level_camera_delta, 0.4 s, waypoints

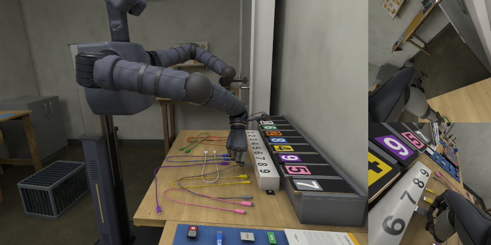R 195 410 802, -2 100 1, -22 1 -98, 0, tips 15 40 108, 19 51 109, 7 45 63, -10 43 56, -22 42 51. L 185 288 1285, -19 98 -2, 10 0 -100, 71, tips 15 12 123, 15 -104 124, 6 -43 74, -10 -40 67, -21 -39 60. Base. Camera 432, -1 28 96, 100 5 0

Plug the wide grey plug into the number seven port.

R510501498500500499500t508527477i507474475m500500500r500500501l500500500 L500500500500500500501t500500500i500498500m500500500r500500501l500500500 B500500500
